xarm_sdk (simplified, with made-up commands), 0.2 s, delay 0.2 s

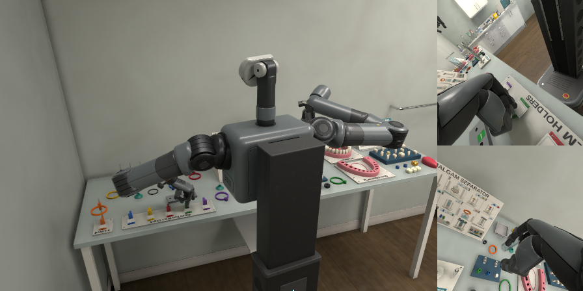R 418 -431 1182, 0 1 -100, 95 -32 0, 17, tips 17 23 124, 26 69 125, 6 44 75, -13 40 67. L 432 215 891, 0 -1 -100, 29 96 -1, 0, tips 24 -43 81, 24 -48 124, 6 -44 75, -13 -40 67. Base. Camera -854 480 1754, 87 -30 -40, -34 -94 -4
right.set_servo_cartesian([418.4, -431.1, 1182.3, -180.0, -0.7, 71.2])
right.set_gripper_position(146)
right.move_thumb(16.9, 23.4, 123.8)
right.move_index(25.5, 69.0, 124.9)
right.move_middle(5.6, 43.9, 75.0)
right.move_ring(-13.1, 40.3, 66.7)
left.set_servo_cartesian([432.3, 215.4, 891.0, -179.6, -0.1, 163.0])
left.set_gripper_position(0)
left.move_thumb(23.9, -43.4, 80.7)
left.move_index(23.5, -47.9, 124.1)
left.move_middle(5.6, -43.9, 74.9)
left.move_ring(-13.1, -40.1, 66.9)
base.move(0.0, 0.0, 0.0)

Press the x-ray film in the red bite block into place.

right.set_servo_cartesian([418.9, -430.7, 1181.8, -180.0, -0.7, 71.2])
right.set_gripper_position(145)
right.move_thumb(17.2, 22.9, 123.7)
right.move_index(25.9, 68.4, 124.9)
right.move_middle(5.6, 43.9, 75.1)
right.move_ring(-13.2, 40.3, 66.3)
left.set_servo_cartesian([433.0, 216.0, 892.7, -179.6, -0.1, 163.0])
left.move_thumb(24.2, -43.3, 80.5)
left.move_index(23.6, -47.9, 124.4)
left.move_middle(5.6, -44.1, 74.9)
left.move_ring(-13.0, -39.8, 67.2)
base.move(-0.1, 0.0, 0.0)
